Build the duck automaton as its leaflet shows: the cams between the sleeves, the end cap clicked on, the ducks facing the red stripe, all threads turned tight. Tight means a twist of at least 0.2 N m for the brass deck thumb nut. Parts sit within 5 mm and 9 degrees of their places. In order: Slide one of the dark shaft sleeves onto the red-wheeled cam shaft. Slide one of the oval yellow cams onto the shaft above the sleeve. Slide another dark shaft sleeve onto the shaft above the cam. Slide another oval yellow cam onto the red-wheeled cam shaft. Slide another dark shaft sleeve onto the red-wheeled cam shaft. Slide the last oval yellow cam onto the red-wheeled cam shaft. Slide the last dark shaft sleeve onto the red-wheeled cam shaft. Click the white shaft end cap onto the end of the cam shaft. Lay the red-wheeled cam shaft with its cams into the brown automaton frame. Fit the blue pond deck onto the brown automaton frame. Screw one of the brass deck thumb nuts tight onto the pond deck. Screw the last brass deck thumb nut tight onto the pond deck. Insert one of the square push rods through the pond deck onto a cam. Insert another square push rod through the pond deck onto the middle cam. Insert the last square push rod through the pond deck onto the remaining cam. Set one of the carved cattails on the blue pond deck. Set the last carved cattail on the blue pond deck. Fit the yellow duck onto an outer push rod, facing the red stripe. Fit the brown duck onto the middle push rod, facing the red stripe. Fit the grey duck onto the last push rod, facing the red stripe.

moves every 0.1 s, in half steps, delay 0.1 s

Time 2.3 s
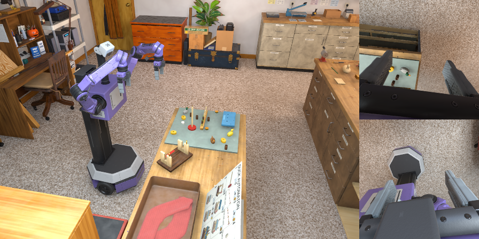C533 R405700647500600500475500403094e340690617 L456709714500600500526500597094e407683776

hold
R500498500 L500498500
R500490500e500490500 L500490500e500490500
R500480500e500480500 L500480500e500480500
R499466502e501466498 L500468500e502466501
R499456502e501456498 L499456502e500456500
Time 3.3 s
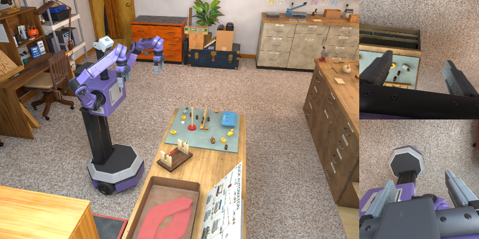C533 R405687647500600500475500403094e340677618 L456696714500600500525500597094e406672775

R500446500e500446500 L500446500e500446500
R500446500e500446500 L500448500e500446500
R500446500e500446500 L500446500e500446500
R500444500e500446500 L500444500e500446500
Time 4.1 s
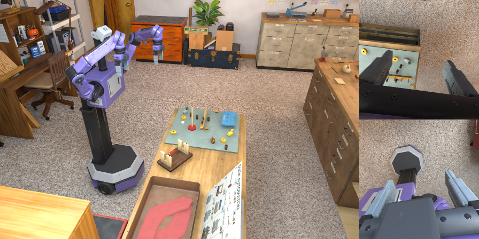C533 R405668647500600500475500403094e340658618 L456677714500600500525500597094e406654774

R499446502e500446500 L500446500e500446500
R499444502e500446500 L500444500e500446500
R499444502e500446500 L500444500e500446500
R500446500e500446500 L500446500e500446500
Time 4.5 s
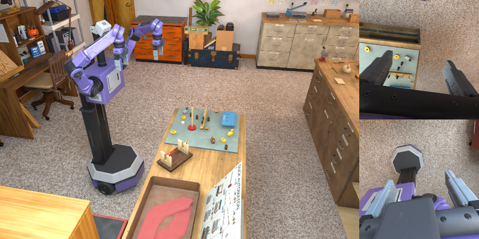C533 R405659647500600500475500403094e340649618 L456668714500600500525500597094e406644774

R500448500e500448500 L500448500e499446502
R500448500e500448500 L500446500e500446500
R500448500e500448500 L500446500e499446502
R500446500e500448500 L499446502e500446500
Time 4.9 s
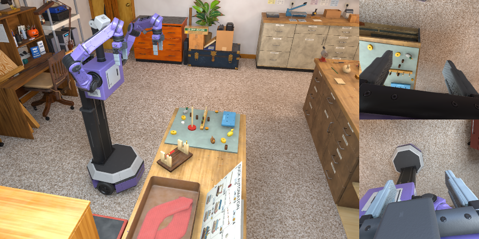C533 R405650647500600500475500403094e340640618 L456659714500600500525500597094e406635774

R500448500e500448500 L499450502e500448503
R500448500e500448500 L500450500e500448503
R500454500e502452494 L500454500e502448504
R500462500e502460487 L500462500e502450507
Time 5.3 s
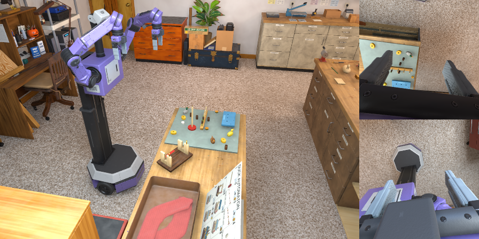C533 R405641647500600500475500403094e340631618 L456650714500600500526500597094e406626775

R500474500e503472490 L500472500e502462507
Re502484494
R500494500
hold
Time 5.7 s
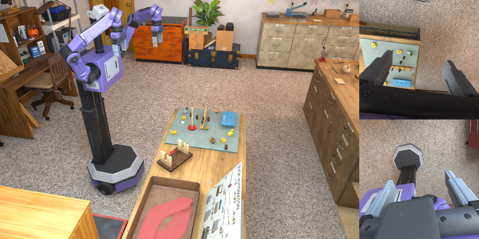C533 R405638647500600500475500403094e340628617 L456647714500600500526500597094e407622776

hold
B500500499
B501500495
B502500488
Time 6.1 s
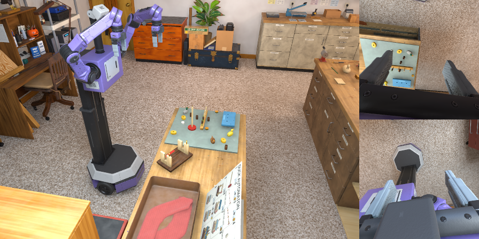C533 R405638646500600500475500403094e340628617 L456647714500600500526500597094e407622775

B503500480
R500500497 L500500497 B503500472
B504500466
B505500459
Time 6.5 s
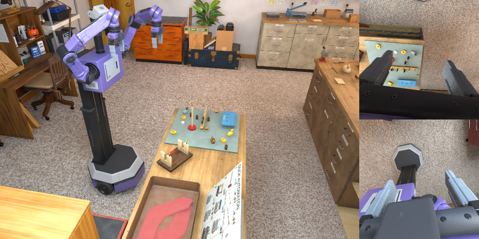C533 R400638641500600500468500405094e333628617 L456647705500600500533500594094e411622770

L498498499 B506500453
B507500447
B507500442
L500500497 B508499437
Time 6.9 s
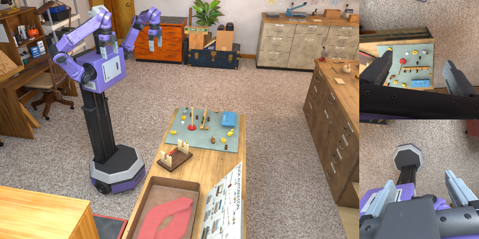C533 R389638632500600500454500411094e319628617 L454647687500600500546500589094e419622757

R498500499 B509499432
B510499427
B510499423
B510499420
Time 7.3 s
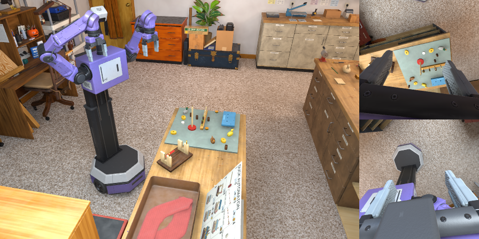C533 R372638622500600500437500422094e300628622 L446647662500600500563500577094e427622738

B510499417
B511499415
B511499413
B512499412
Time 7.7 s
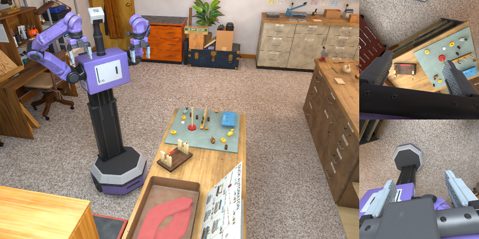C533 R349638615500600500420500440094e280628632 L431647636500600500580500560094e431622714

L498500499 B512499410
R499500502 B512499410
B511499411
B511499412
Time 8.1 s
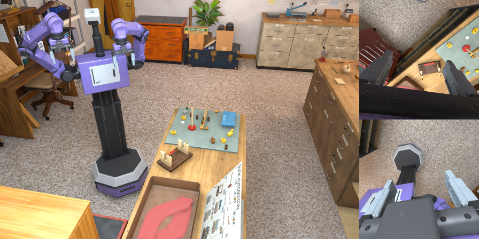C533 R325638613500600500407500462094e262628648 L409647612500600500593500537094e429622688

B511499414
B511499416
B510499419
B510499422
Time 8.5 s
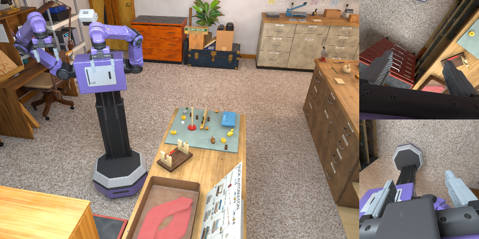C533 R301638618500600500401500486094e249628666 L383647597500600500599500514094e421622666

B509499425
B509499430
L502498501 B508499434
B508499440
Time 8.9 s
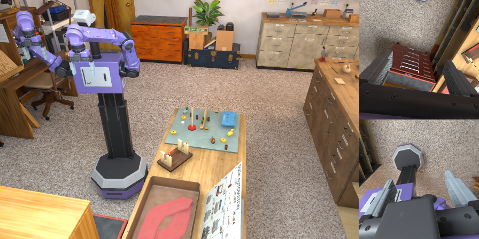C533 R283638626500600500400500506094e242628684 L359647589500600500600500493094e410622648

L504500501 B507499445
B506499452
B505499458
B505499464
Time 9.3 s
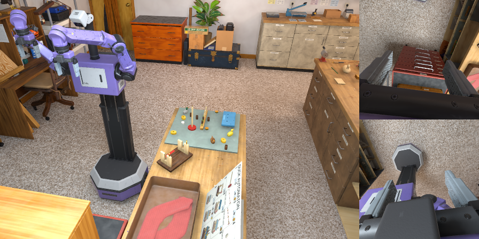C533 R272638634500600500402500520094e239628697 L342647586500600500598500479094e401622638

R503498500 B504499470
B503499477
B502499484
L504500501 B501499491
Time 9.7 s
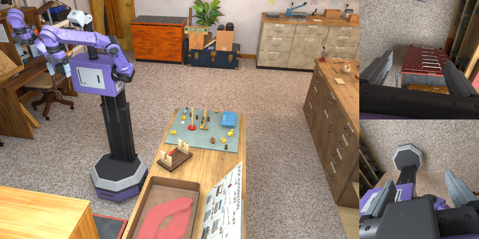C533 R266638638500600500404500527094e239628703 L332647585500600500596500472094e395622633

B501499499
B503499507
B506500516
L501500496 B510500526
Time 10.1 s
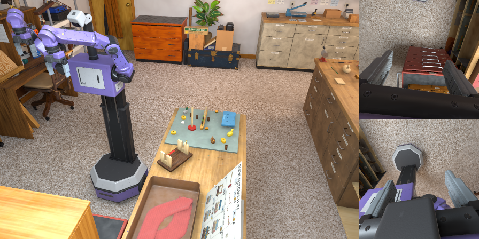C533 R267638637500600499403500526094e238628701 L334647585500600500596500473094e396622632

B514500534
R502500494 B518500542
L504502495 B521500551
R502500497 B523501559
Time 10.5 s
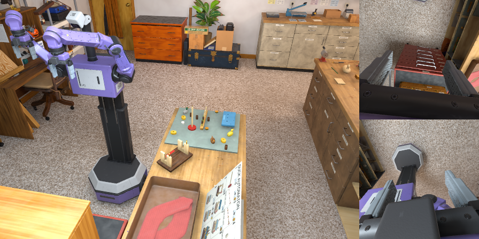C533 R273638621500600500401500516094e238628683 L345647577500600500599500483094e402622631

R504500498 B526501566
B529502572
L503500500 B532502578
B534503584
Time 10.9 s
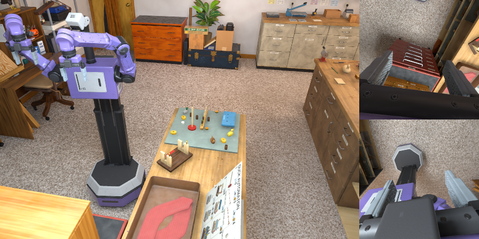C533 R290638594500600500400500495094e241628652 L369647566500600500600500504094e412622631

B535503587
R504500498 B536504590
B538504590
B539504591
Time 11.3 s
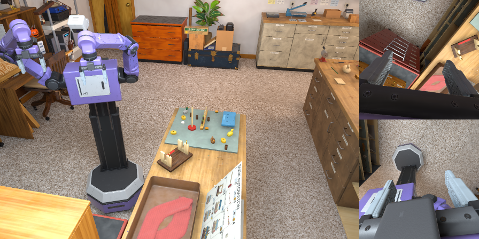C533 R312638571500600500404500474094e255628612 L396647560500600500597500526094e425622634

B539504591
L503500500 B538504591
B538504589
B538504586
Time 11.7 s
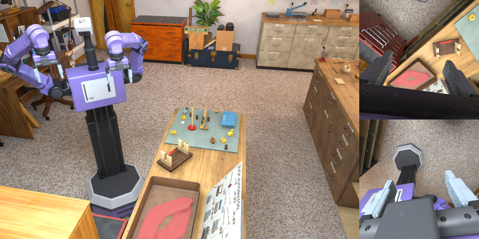C533 R345638550500600500413500450094e278628576 L429647561500600500587500549094e438622640

B537504584
B535504579
B533504574
B531503568
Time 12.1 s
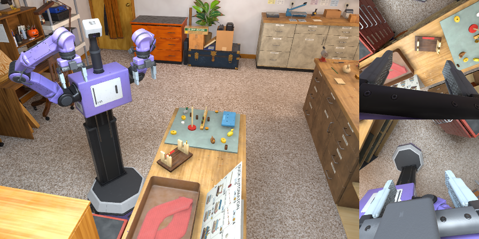C533 R379638539500600500428500431094e308628548 L458647570500600500573500569094e449622648

B529503563
L496498502 B526503557
R496498502 B523502552
B520502544
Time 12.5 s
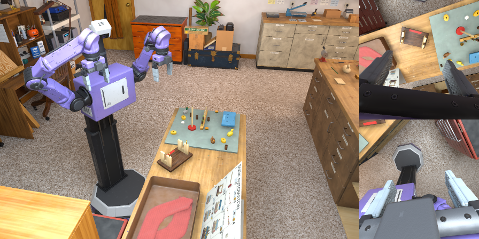C533 R405638536500600500441500420094e334627533 L478647580500600500560500580094e455622655

B517502538
B514502531
L496500499 B510502522
B506501515
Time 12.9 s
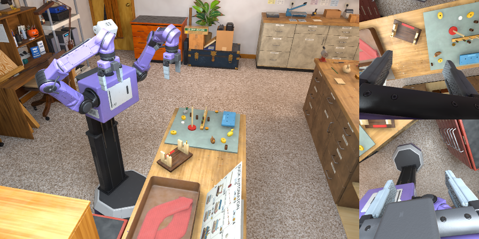C533 R420638536500600500449500414094e348627527 L488647587500600500552500585094e458622659

R494500501
R493500500 L496498499
hold
hold
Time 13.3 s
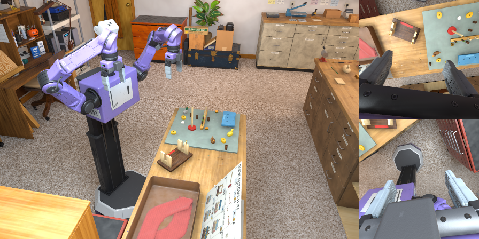C533 R420638536500600500449500414094e350628526 L488647587500600500552500586094e458622659

hold
hold
hold
hold
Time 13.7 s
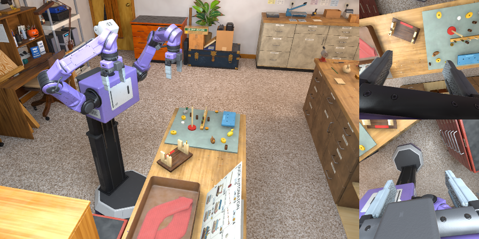C533 R421638536500600500449500414094e350628526 L488647587500600500551500586094e458622660

hold
R495514486500502500500 L504518515498502499460 B500500500
R492532467500506500500 L513538532498504496460
R488554446500512500500 L525564553496508495460
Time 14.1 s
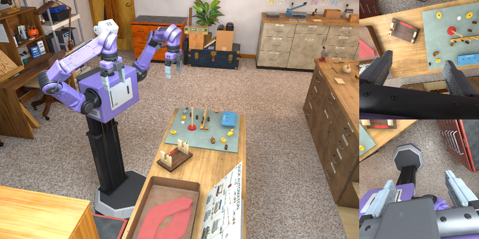C533 R420640534500600500448500414094e349629524 L489650589501600500552500586094e459621663

R484568431500516500500 L530582567496512492500
R481580419500520500500 L533596579494516491500e543524619
R478586412500524500500 L534602582491520488460e547538625
R478590409500528500500 L534602585490522487500e546552626
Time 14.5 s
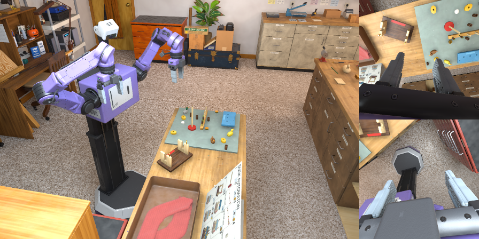C533 R417653522501600500439501421094e345640515 L494665602506600496559500581036e465624682

R478590409499530502500 L537602585490522487500e541562623
R477590411499532502500 L536604586490524487500
R477588411499532502500e475582467 L537604585488524486500
R477590411500532500500 L535604583486526485500
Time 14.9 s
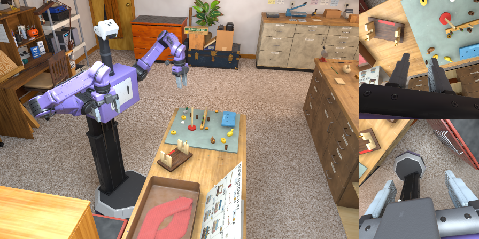C533 R413668506500600500426500433094e340654508 L501682616512598488569500572036e472636703

R476590408500532500500 L535604583486526485500
R476590408500530500500 L534604582485528486500
R476588408499528502500 L534604582485528486500
R478586412499524502500 L534604582484528488500
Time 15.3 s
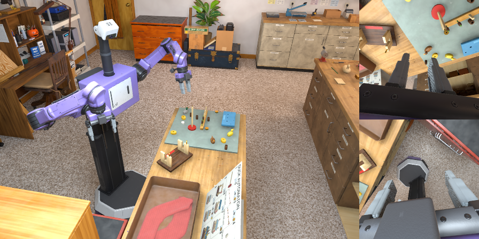C533 R409683490500600501415501447094e336667505 L507700630518595476580500560036e473656723

R479582417497522500500 L534602582484526488500
R484568431498516499500 L534602582483526490500
R487550448498510499500 L534602582483526490500
R493528470 L532604584484524491500e415662544
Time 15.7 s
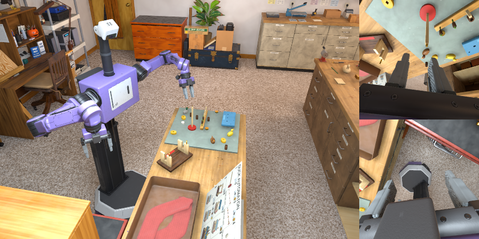C533 R406696478500600501410500457094e333674504 L513717643519591463589501546036e465685737

R496512485 L533606587484524491500e411640526
L533606587486522492500e409620515
L533604587485522494500e416604502
L532604584486520495500e428588494
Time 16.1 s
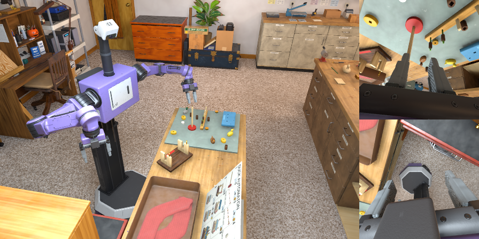C533 R405697476500600500410500457094e333675504 L518735658517586452594500533036e450708740

R500500500500502500500 L531604583486518495500e440574488
L528596576491516496500e455556487
L526586566492512497500e469544485
L519572544494508498500
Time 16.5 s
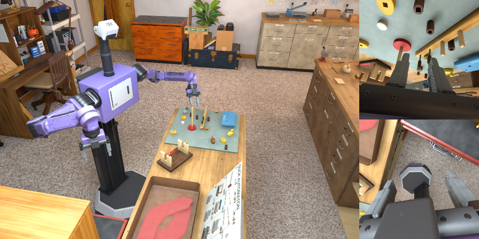C533 R405697476500600500409500458094e333675504 L523751671514582444597500524036e441719738

L513560522
L506538505
hold
L501504498
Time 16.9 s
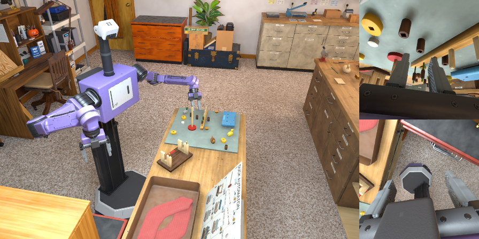C533 R405697476500600500409500458094e333675504 L525759673513581442598500522036e440722737

hold
hold
L502516494500502500500
L505532486500504500500e507512490
L505548479
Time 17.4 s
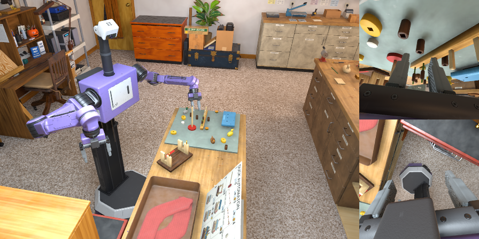C533 R405697476500600500409500458094e333675504 L525761673513581442598500522036e441722736

L505552479e512508491
L504546481e511498498
L502536487e510492503
L500520493e506494502
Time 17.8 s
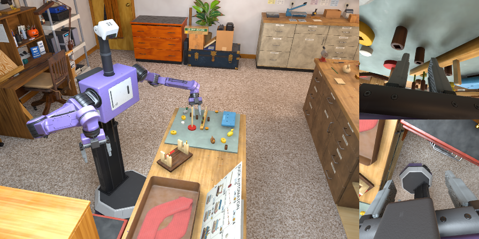C533 R405697476500600500409500458094e333675504 L526769669512581442598500520036e443723735

hold
L500502500
L500500500500500500464
hold
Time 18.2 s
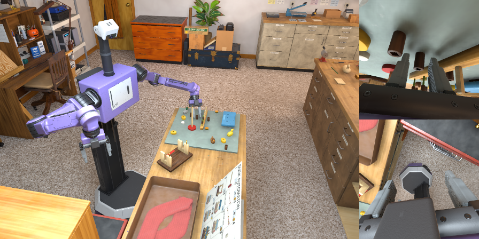C533 R405697476500600500409500458094e333675504 L526771669512581442598500520036e443722735

hold
hold
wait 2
L500482500
L500462497500498500500
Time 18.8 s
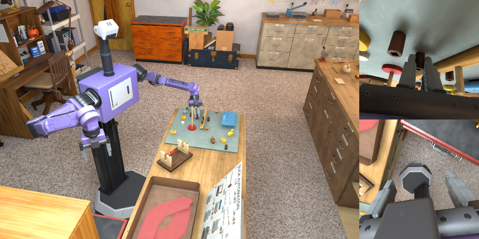C533 R405697476500600500409500458094e333675504 L526770669512581442598500520017e443722735

L497434490500492500500e500478513
L493418482500486500500e499476514
L492398474500478500500e498474516
L492388467500472500500e502470517
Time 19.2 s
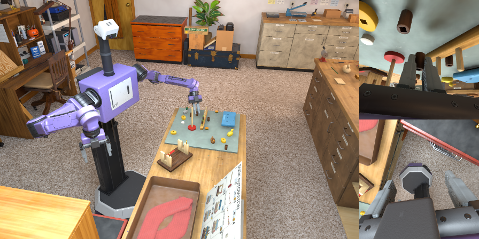C533 R405697476500600500409500458094e333675504 L525758666516581444596500527017e443718738

L490382460500466500500e509468514
L487382453500462500500e519464511
L482388444499460502500
L480394436497460500500
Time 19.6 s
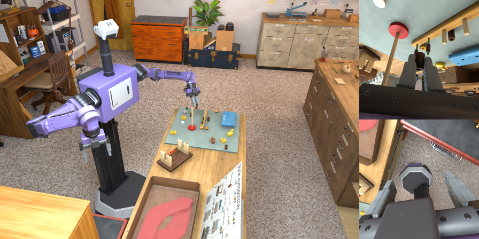C533 R405697476500600500409500458094e333675504 L523738659528581449588500547017e446712740

L476408428498462499500
L476422425498466499500
L476438432498474499500
L478450442497480500500
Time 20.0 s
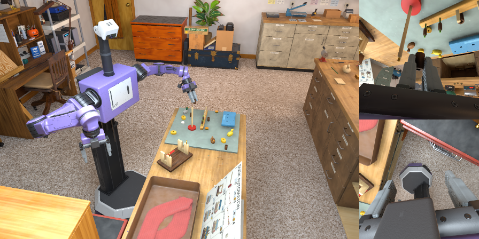C533 R405697476500600500409500458094e333675504 L519723647538581455577499564017e455700740

L483464452499486502500
L486478462499490502500
L490498473
L494516485
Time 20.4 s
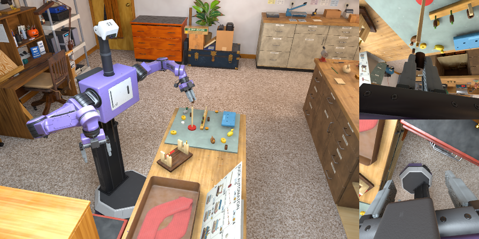C533 R405697476500600500409500458094e333675504 L517719640541581458572500569017e461691739

hold
L500512500
hold
hold
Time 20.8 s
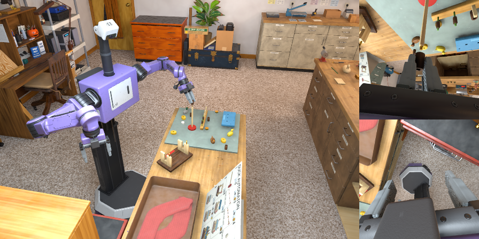C533 R405697476500600500409500458094e333675504 L516721639541581457572500569017e462691739

hold
L500510500
L501518498
L501526498
L501526498501498498500
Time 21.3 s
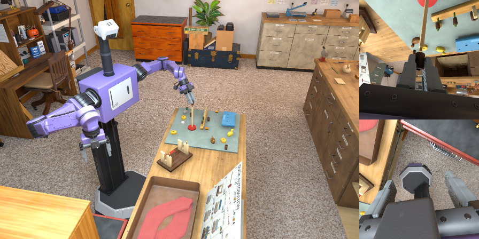C533 R405697476500600500409500458094e333675504 L517723639541581457572500569017e461691739

L500524500
L500522500
hold
hold
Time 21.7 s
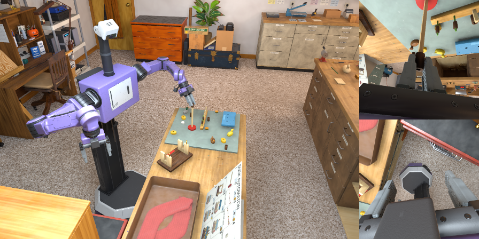C533 R405697476500600500409500458094e333675504 L517727639542581458571499570017e461692739

hold
hold
L500526500
L500552500
L499576502
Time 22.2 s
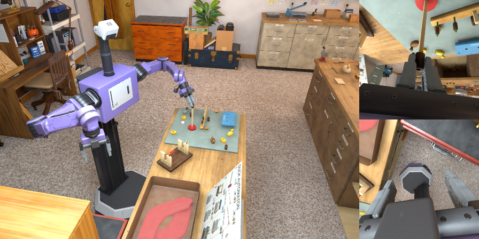C533 R405697476500600500409500458094e333675504 L517730639542581458571499570017e461692739

L499584502
L499588502e498510499
L500590500e507498498
L500588500e515488494
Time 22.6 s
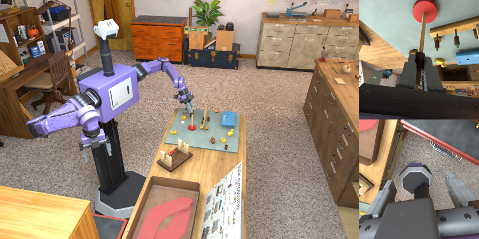C533 R405697476500600500409500458094e333675504 L517744639542581458571499570017e461693739

L500588500e525470486
L500588500
L500584500e550440470
L499570502e551448465
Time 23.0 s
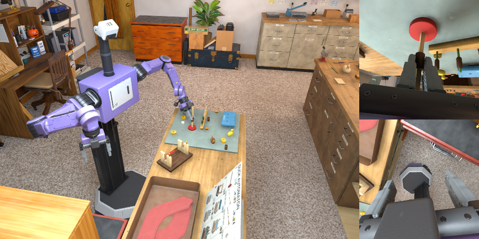C533 R405697476500600500409500458094e333675504 L517759639542581458571499570017e467685735

L497552500e537466470
L498530499e523480482
Le510492493
hold
